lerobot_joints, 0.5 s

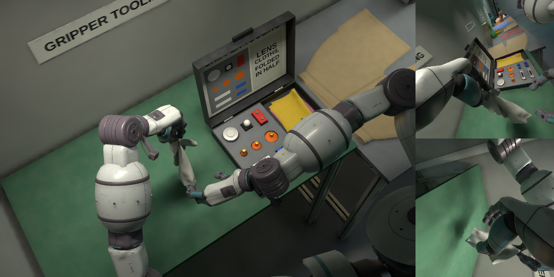R joints 145 -1 -90 111 54 -51 10, 530 408 189, 70 22 -68, -30 95 0, 60, tips 21 18 153, 30 98 154, 6 98 154. L joints 108 74 -34 94 114 -90 -25, 659 466 298, 5 -16 -99, -61 78 -15, 0, tips 22 -51 151, 31 -67 154, 6 -65 152. Torso joints 286. Base. Camera -41 510 1490, 48 -10 -87, -27 -96 -4
{"right_j1.pos": 144.9, "right_j2.pos": -0.7, "right_j3.pos": -89.9, "right_j4.pos": 111.5, "right_j5.pos": 54.5, "right_j6.pos": -51.4, "right_j7.pos": 9.8, "right_grip.pos": 50, "right_thumb_x.pos": 21.2, "right_thumb_y.pos": 18.0, "right_thumb_z.pos": 153.1, "right_index_x.pos": 30.0, "right_index_y.pos": 98.3, "right_index_z.pos": 154.3, "right_middle_x.pos": 5.8, "right_middle_y.pos": 98.3, "right_middle_z.pos": 154.3, "left_j1.pos": 108.2, "left_j2.pos": 73.8, "left_j3.pos": -34.4, "left_j4.pos": 93.5, "left_j5.pos": 113.9, "left_j6.pos": -90.2, "left_j7.pos": -25.4, "left_grip.pos": 0, "left_thumb_x.pos": 21.8, "left_thumb_y.pos": -51.0, "left_thumb_z.pos": 151.2, "left_index_x.pos": 30.9, "left_index_y.pos": -67.1, "left_index_z.pos": 153.7, "left_middle_x.pos": 6.4, "left_middle_y.pos": -64.8, "left_middle_z.pos": 151.8, "t1.pos": 285.5, "forward.pos": 0.0, "left.pos": 0.0, "turn_left.pos": 0.0}

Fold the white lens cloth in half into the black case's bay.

{"right_j1.pos": 144.3, "right_j2.pos": -3.7, "right_j3.pos": -91.1, "right_j4.pos": 109.0, "right_j5.pos": 50.0, "right_j6.pos": -51.3, "right_j7.pos": 11.3, "right_grip.pos": 50, "right_thumb_x.pos": 21.3, "right_thumb_y.pos": 18.0, "right_thumb_z.pos": 153.1, "right_index_x.pos": 30.0, "right_index_y.pos": 98.1, "right_index_z.pos": 154.4, "right_middle_x.pos": 5.8, "right_middle_y.pos": 98.1, "right_middle_z.pos": 154.3, "left_j1.pos": 107.7, "left_j2.pos": 74.2, "left_j3.pos": -34.3, "left_j4.pos": 93.7, "left_j5.pos": 114.4, "left_j6.pos": -89.6, "left_j7.pos": -25.6, "left_grip.pos": 0, "left_thumb_x.pos": 23.5, "left_thumb_y.pos": -67.4, "left_thumb_z.pos": 144.9, "left_index_x.pos": 29.0, "left_index_y.pos": -54.8, "left_index_z.pos": 148.3, "left_middle_x.pos": 6.1, "left_middle_y.pos": -62.9, "left_middle_z.pos": 150.8, "t1.pos": 285.7, "forward.pos": 0.0, "left.pos": 0.0, "turn_left.pos": 0.0}
